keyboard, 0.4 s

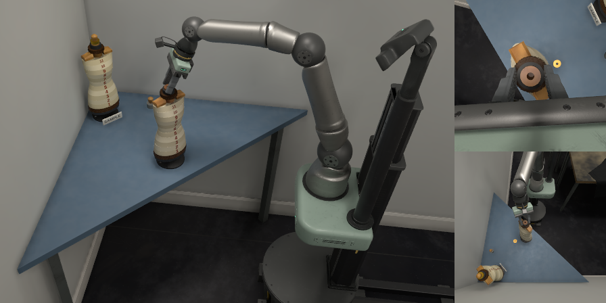R -142 1018 1371, -38 92 -10, -26 0 96, 39. Base. Camera 1364, 4 69 72, 100 -6 0

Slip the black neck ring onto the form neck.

> z17
